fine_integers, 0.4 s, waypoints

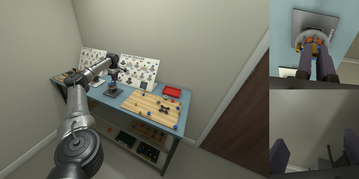R 377 -427 292, 0 0 -100, 0 -100 0, 94. L 84 863 155, 0 0 -100, -57 -82 0, 12. Base. Head 84 35. Camera 169 88 580, 9 82 -57, 99 -10 0
37679,-42690,29171,-31409,4,-1,9400,8449,86332,15483,-29943,9448,33,1203,0,0,0,14658,6101

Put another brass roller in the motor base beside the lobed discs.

37730,-42682,29192,-31415,3,-1,9400,8000,86345,15203,-29953,9462,39,821,-10,-3,-2,14655,6101
